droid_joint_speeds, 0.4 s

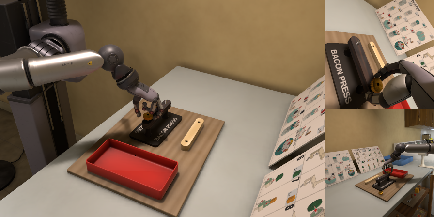R joints 152 77 40 117 -91 -62 28, 470 -254 93, -2 -1 -100, 98 19 -2, 33, tips 14 16 104, 19 62 105, 6 62 105, -9 35 49. Torso joints 667. Base. Camera 682 -907 559, -20 81 -54, 97 26 3

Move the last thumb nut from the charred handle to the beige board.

[-0.21, -0.81, 0.04, -0.12, -0.01, -0.79, 2.20, 0.59, 0.000, 0.000, 0.000, 0.000, 0.000, 0.000, 0.000, 0.000, 0.000, 0.000, 0.000, 0.000, -0.001, 0.000, 0.000, 0.000]
